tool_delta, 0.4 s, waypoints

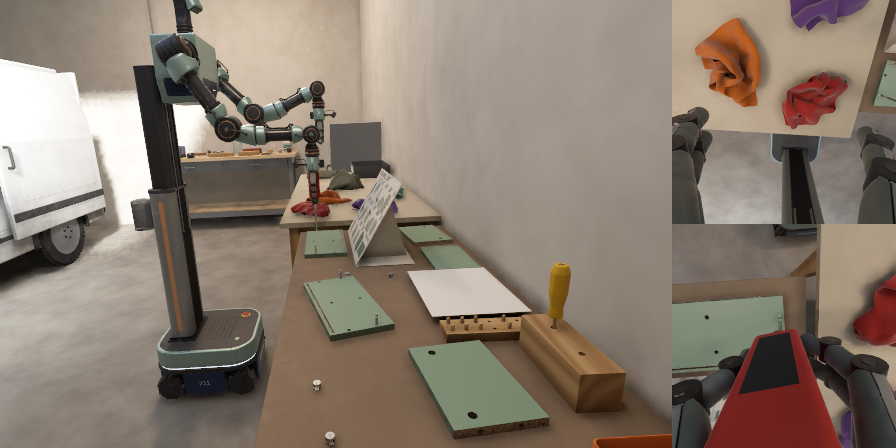R -101 277 1584, -1 100 3, -2 -3 100, 36, tips 0 -31 144, 12 20 147, -12 24 145. L -79 84 1909, 0 100 0, 5 0 -100, 126, tips 0 75 145, 12 -74 147, -12 -74 147. Base. Camera 458, -1 25 97, 100 4 0

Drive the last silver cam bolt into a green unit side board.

R500500502500500500485t500531488i500469486m500483494 L500500500500500500500 B500500500
